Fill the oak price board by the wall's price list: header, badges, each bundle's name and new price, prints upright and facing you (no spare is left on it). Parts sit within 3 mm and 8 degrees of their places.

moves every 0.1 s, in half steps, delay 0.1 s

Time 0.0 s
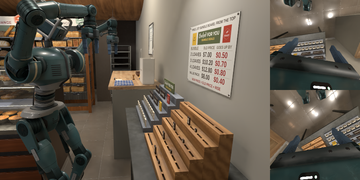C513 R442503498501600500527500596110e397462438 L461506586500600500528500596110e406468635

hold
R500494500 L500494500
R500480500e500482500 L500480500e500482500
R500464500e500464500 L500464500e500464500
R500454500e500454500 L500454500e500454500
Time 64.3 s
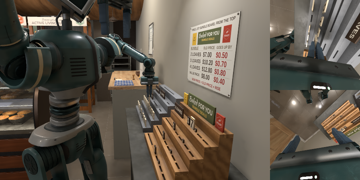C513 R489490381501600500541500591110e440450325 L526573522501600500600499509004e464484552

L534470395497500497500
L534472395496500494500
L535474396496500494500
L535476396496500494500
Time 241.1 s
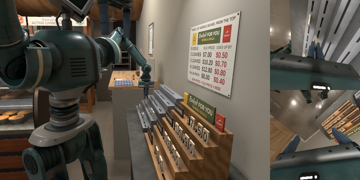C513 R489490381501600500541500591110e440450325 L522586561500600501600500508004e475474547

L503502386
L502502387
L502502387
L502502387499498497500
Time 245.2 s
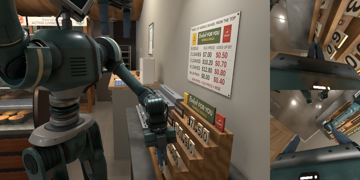C513 R489490381501600500541500591110e440449325 L528603390515598490599486509004e518561469

L498510499
L498510499
L497510501
L495506502
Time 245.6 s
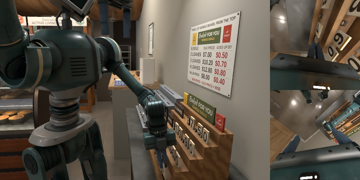C513 R489490381501600500541500591110e440449325 L528605390515598491599486509004e518562469

L492504503
L494506504500500504500
L498504506501500509500
L499506504504500512500
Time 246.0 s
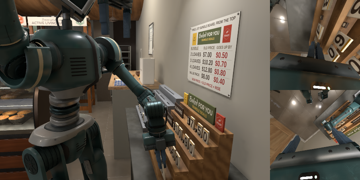C513 R490490381501600500541500591110e440449325 L527606390514599490599487509004e517562469

L501508503508500512500
L502510501510500512500
L502510501512500513500
L502510501511500511500
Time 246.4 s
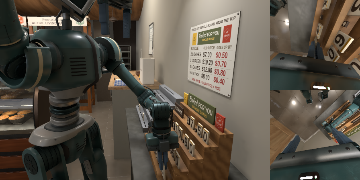C513 R489490381501600500541500591110e440449325 L528607390506600495599494509004e518562467

L502510501508500507500
L502510501504500506500
L502508501504500506500
hold
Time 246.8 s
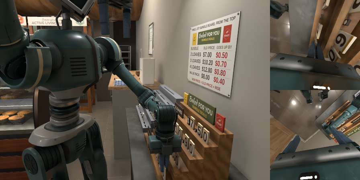C513 R489490381501600500541500591110e440449325 L529609389501600499600499509004e518561464

L500504500
hold
hold
L500500500
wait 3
L500500500500500500517
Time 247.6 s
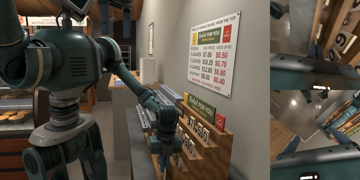C513 R489490381501600500541500591110e440449325 L529609389500600500600500509004e518561463

hold
hold
hold
L500498500
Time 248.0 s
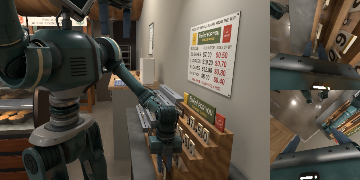C513 R489490381501600500541500591110e440449325 L529609389500600500600500509021e518561463

L500490500
L502474501
L502448501
L499426502500500500540
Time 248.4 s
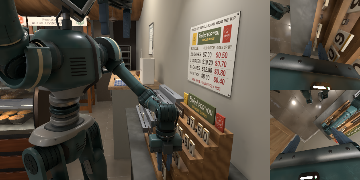C513 R489490381501600500541500591110e440449325 L529607389500600500600500509021e518560463

L496406505500502500540e539456500
L492394510500502500540e558430505
L485390518500500500540e561418508
L479392522502500501537e553416512
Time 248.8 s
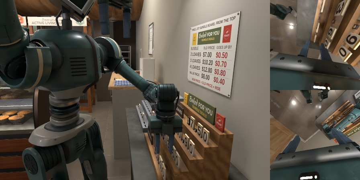C513 R489490381501600500541500591110e440449325 L528587390500600499600500508040e526551463

L477392528502500501500e549410512
L477394528e545398511
L476394529e539394515
L477392528e530388511
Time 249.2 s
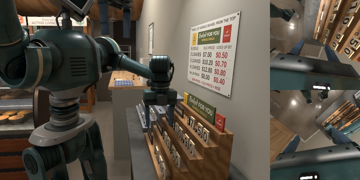C513 R489490381501600500541500591110e440449325 L523564395501600500600499508076e537532466

L475396527e521386517
Re500498500 L476402525e513384518
L481418521e504396519
L485436516e497416514
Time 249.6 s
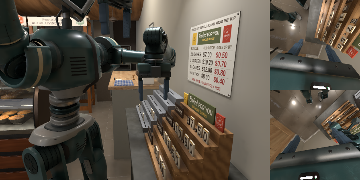C513 R489490381501600500541500591110e440449325 L518542401501600500600499508077e542507469

L489456511e495438513
L493474506e495462507
L499488504
hold
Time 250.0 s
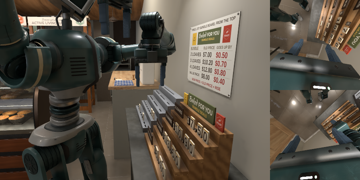C513 R489490381501600500541500591110e440449325 L516532404500600500600500509077e541494472

hold
hold
hold
hold
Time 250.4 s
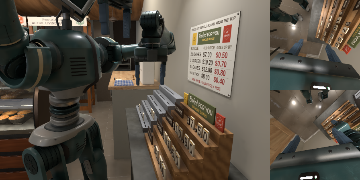C513 R489490381501600500541500591110e440449325 L516531404500600500600500509077e541493473

hold
hold
hold
hold
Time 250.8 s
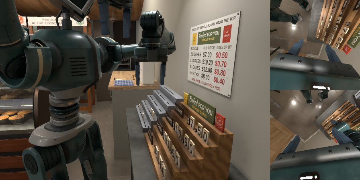C513 R489490381501600500541500591110e440449325 L516531404500600500600500509077e541493473

hold
hold
hold
hold
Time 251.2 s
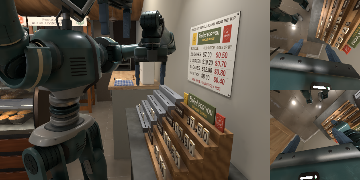C513 R489490381501600500541500591110e440449325 L516531404500600500600500509077e541493473

done
